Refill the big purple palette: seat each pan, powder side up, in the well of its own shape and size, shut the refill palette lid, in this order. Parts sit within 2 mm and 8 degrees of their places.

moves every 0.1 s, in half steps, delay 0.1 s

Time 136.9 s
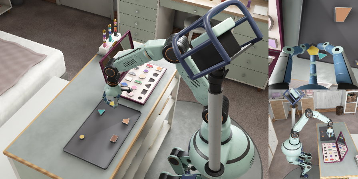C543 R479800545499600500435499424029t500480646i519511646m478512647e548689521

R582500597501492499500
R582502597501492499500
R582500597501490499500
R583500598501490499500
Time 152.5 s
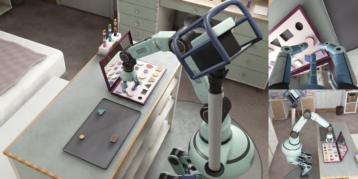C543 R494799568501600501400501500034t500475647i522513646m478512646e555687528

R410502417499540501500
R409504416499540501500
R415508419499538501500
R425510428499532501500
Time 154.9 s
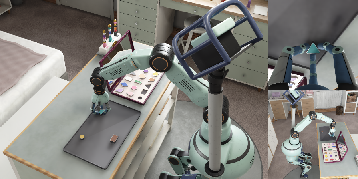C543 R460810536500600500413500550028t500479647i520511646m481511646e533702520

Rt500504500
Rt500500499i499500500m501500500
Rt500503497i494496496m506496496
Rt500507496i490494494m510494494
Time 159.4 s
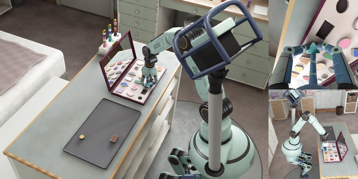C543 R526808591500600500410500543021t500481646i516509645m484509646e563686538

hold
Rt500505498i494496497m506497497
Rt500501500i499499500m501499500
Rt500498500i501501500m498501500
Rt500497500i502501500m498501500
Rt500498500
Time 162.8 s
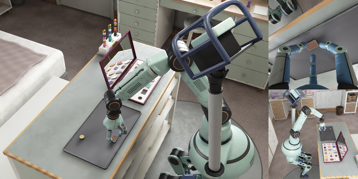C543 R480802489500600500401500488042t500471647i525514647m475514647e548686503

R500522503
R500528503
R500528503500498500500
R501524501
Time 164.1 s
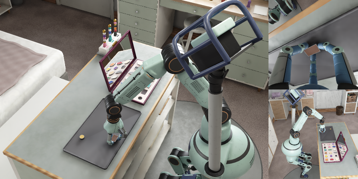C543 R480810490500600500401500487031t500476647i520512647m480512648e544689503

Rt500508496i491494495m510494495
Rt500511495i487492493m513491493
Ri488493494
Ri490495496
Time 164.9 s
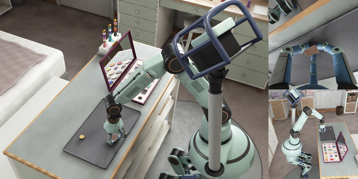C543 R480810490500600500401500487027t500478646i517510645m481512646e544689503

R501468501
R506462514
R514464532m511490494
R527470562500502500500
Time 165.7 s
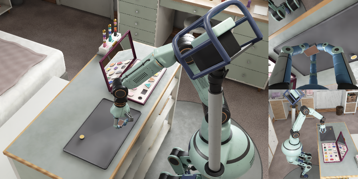C543 R488799508499600499401499488027t500477646i517510645m481511646e557681509

R549500608501502499500
R551500609
R551500609501502499500
R549500611
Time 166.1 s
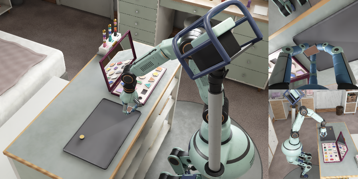C543 R499799532500600499401500489027t500477646i517510645m481511646e563679515

R549500608
R551500609503502500500
R549502608
R543502597501502499500
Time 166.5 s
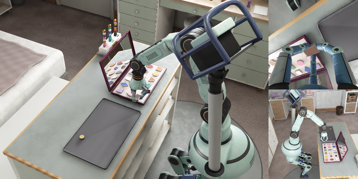C543 R510799556499600499400499491027t500477646i517510645m481511646e567679521

R537500585
R527500559i494496497m510489494
R515500534
R507500515
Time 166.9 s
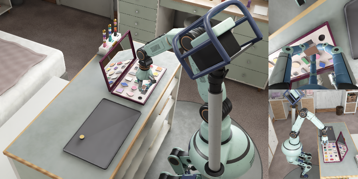C543 R518799574499600499400499491027t500477646i517510645m481511646e567680527

R502500504501502499500
hold
hold
R500512503500496500500
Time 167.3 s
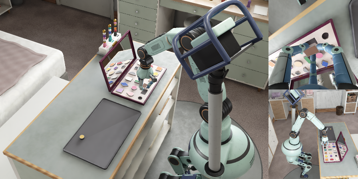C543 R519799576500600500400500492027t500477646i517510645m481511646e567681527

R500526503500494500500
R499534501500494500500
R500534500
R500526500
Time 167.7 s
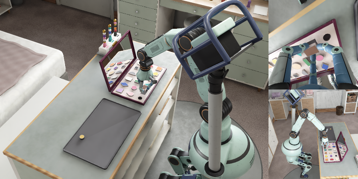C543 R519803576500600500401500489027t500477646i517510645m481511646e564682529

R500516500i495496498m510489494
R500512500
R500508500
R500504500
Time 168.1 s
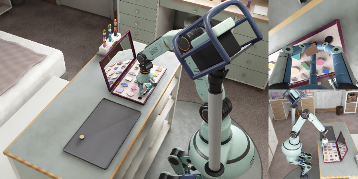C543 R519808576500600500401500488027t500477646i517510646m481511646e562684531

Rt499509497i497498499m509490495
Rt499510496i496497498m510489494
Ri495496498
R500500500
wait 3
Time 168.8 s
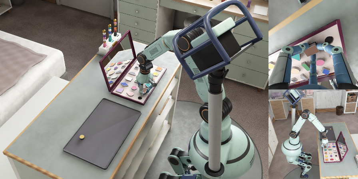C543 R519808576500600500401500488027t500477646i517510646m481511646e562684531

Rt499509496i496497498m509491495
Rt500504498i498499499m504496498
Rt500499500i501500500m499500500
Rt500497500i502501500m498501500
Rt500496500i504502500m496502500
hold
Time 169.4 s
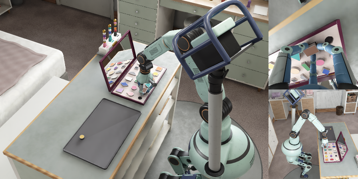C543 R519808576500600500401500488030t500475646i518510646m479512647e562684531

hold
hold
hold
R500490500
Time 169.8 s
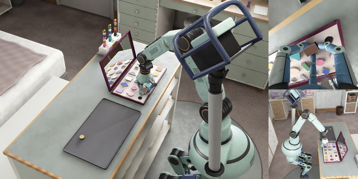C543 R519808576500600500401500488037t500472646i521512646m477513646e562684531

R499476499t500503500i499500500m503499500
R491468489i497499499m504498499
R478470476t500502500i499500500m502499500
R455476454500498500500t500502499i498498499m503498499
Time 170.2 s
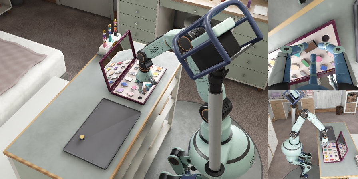C543 R518803574500600500401500489032t500475646i520512646m479512646e564682529

R433484431t500501501i501500501m500500501
R420490416t500502499i498498499m503498499
R413494409t500506498i493496497m508496497
R411496407499498501500t500499500i501501500m499501500
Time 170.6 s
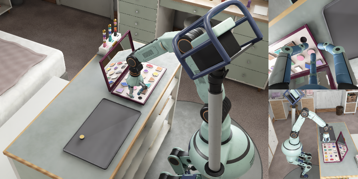C543 R503800559500600500401500488028t500477646i519511645m481511646e562682524

R411498407t500498502i503502502
R411500407t500497501
R410502406499498501500m498501501
R410502406
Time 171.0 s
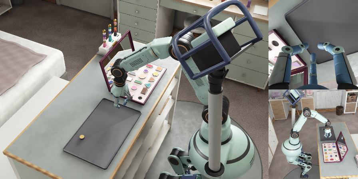C543 R483799538500600501401500487031t500476646i520511647m480512646e553685519

R411500407
R411500407499498501500
R411500407
R411502407
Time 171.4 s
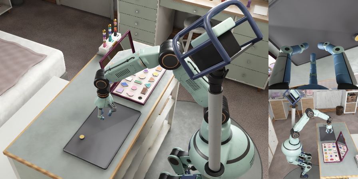C543 R464799518501600501401501485031t500476646i520512647m479512647e541693513

R413506409499498501500
R420508416
R430510425
R449510446
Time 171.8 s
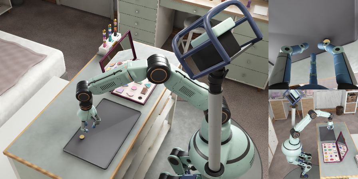C543 R445801498501600501401501484031t500476646i520512647m479512647e528705505

R468510467
R484506485
hold
hold
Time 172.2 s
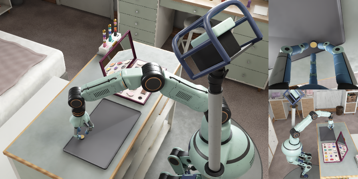C543 R439802492500600500401500484031t500476646i520512647m479512647e522714500

hold
R499510501
R499520501
R499528501
R500528500
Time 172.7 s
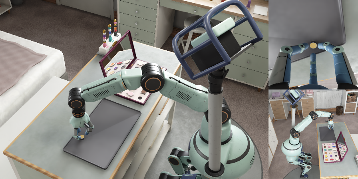C543 R439805492500600500401500484031t500476646i520512647m479512647e522715500

R500522500
R500516500
hold
hold
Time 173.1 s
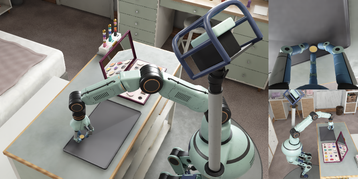C543 R439810492500600500401500484031t500476646i520512647m479512647e521716500

R500500500t500505500i495497500m505497500
Rt500503500i498499499m502499499
Rt500504499i493496498m506496498
Rt500504500i496498500m504498500
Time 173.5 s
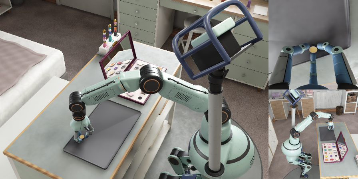C543 R439810492500600500401500484025t500479646i518510647m482511646e521716500

Rm503498501
Rt500500499i499500500m501500500
Rt500503498i494497496m506497496
Rt500507496i489494493m510494493
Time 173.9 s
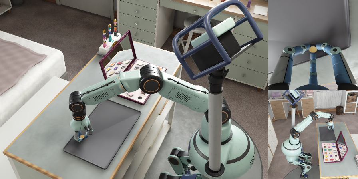C543 R439810492500600500401500484021t500481646i516509647m484509647e521716500

Rt500508497m510494494
Ri491495495
Rm509495496
hold
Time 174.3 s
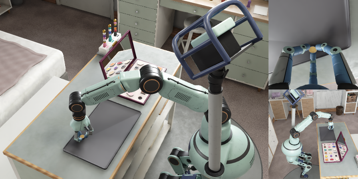C543 R439810492500600500401500484019t500481646i514508645m485508645e521716500

hold
R500482500
R501466501
R513460512
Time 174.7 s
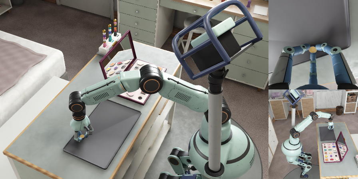C543 R439808492500600500401500484019t500481646i514508645m485509645e521716500

R529464528
R551470551
R572478572
R587486586
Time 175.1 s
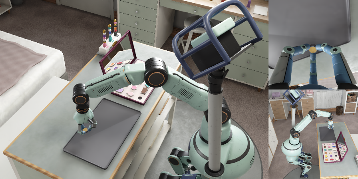C543 R445801498500600500401500484019t500481646i514508645m485509645e527707504

R593494588
R596498591
R593498591
R591500590
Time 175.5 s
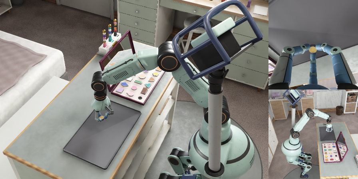C543 R465799518499600500401499484019t500481646i514508645m485509645e542692512

R593500591
R594500593
R594500593
R593500591
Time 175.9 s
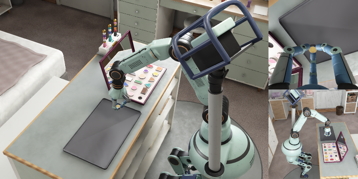C543 R486799538499600499401499484019t500481646i514508645m485509645e554684518

R590500588
R583500581
R570500569
R548500551503498497500
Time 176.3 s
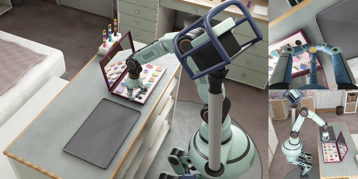C543 R506799557499600499401499484019t500481646i514508645m485509645e564680522

R529500530
R512500514501500499500
hold
hold
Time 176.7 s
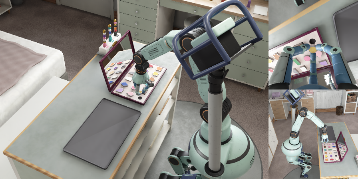C543 R513798565500600500401500484019t500481646i514508645m485509645e566679523

hold
R501514499
R503528497
R501534499
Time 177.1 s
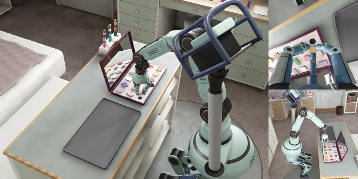C543 R513800565500600500401500484019t500481646i514508645m485509645e566680524

R500534500
R500526500
R500518500
R500512500i492494496m509494495
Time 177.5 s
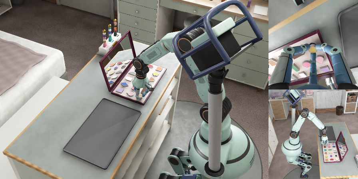C543 R514807564500600500401500484019t500481646i514508645m485509645e562682526

R500508500
R500506500
R500504500
hold
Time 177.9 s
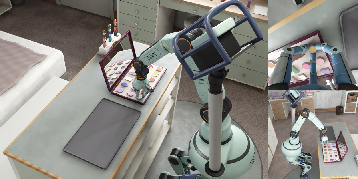C543 R514808564500600500401500484019t500481646i515507645m485508645e562683527

hold
Rt500507497i492496496m507494496
Rt500503499i496498499m503497499
Rt500499500i501500500m499500500
Rt500497500i502501500m498501500
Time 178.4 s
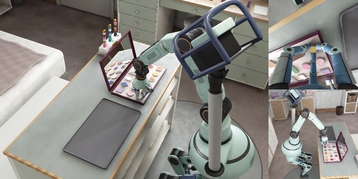C543 R514808564500600500401500484019t500481646i515508645m485509645e562683527

hold
hold
hold
R501490499
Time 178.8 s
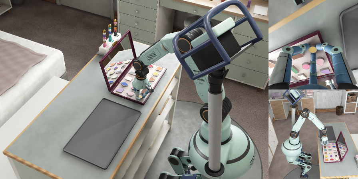C543 R514808564500600500401500484023t500480645i516509645m483510645e562683527

R501474499t500497501i504501501m498501500
R500462500t500489501i511507501m490506501
R500458500i511507501m490506501
R500470500m492505501
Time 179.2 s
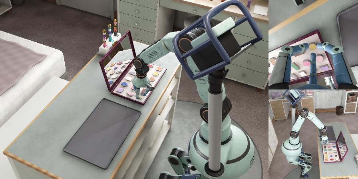C543 R514803564500600500401500484031t500475646i520510646m480511645e564681525

Rt500497500i504503500
hold
R500500500m499501500
hold
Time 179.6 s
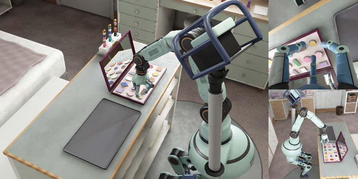C543 R514800564500600500401500484049t500467646i528516646m472516646e566680523

R499490507500498500500
R498478517501496501500
R494456533504490504500
R491432550506486508500
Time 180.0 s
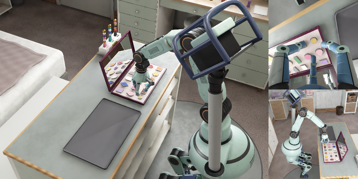C543 R513796567499600501402499481049t500467646i528516646m472517646e567679523

R489418561506484508500
R485414568507480507500
R479412574509480508500
R475412576507480510500
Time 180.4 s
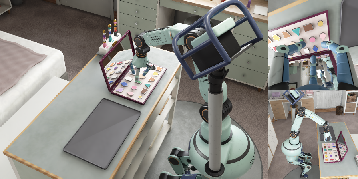C543 R510778581492600505406494467049t500467646i528516646m472517646e571677522

R469418576507480510500
R465424577509480508500
R457430577509482508500
R447438579509482511500
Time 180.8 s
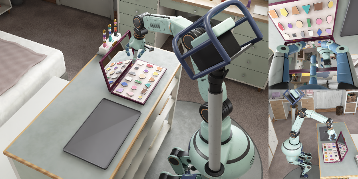C543 R502760598484598509412490453049t500467646i528516646m472517646e569679527

R434454581507484510500
R424470580506488506500
R421490568504492504500
R425506553
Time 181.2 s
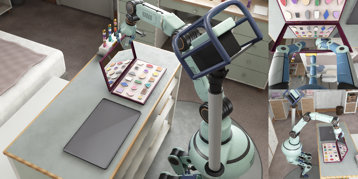C543 R488750616478597511419488443049t500467646i528516646m472517646e560689541

R443512534
R462512519
R480508509
hold
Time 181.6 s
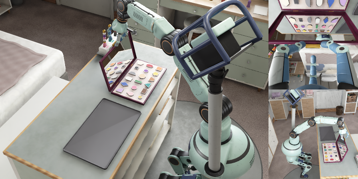C543 R477752622477597511419488442049t500467646i528516646m472517646e550704552

hold
hold
R506522497
R513544495
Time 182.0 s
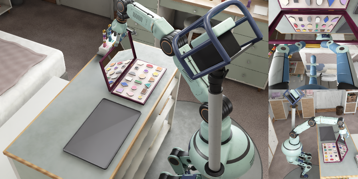C543 R477753623477597511419487443049t500467646i528516646m472517646e550705552

R520550491
R525546488
R534526485
R541502481
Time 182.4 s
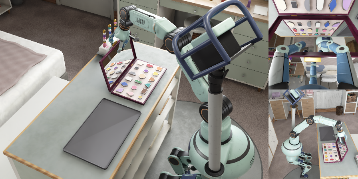C543 R481763620477597511419487443050t500467646i528516646m470518647e553699548

R562488470m502498500
R580486460
R592492455m504497499
R596502454499500499500m506496499
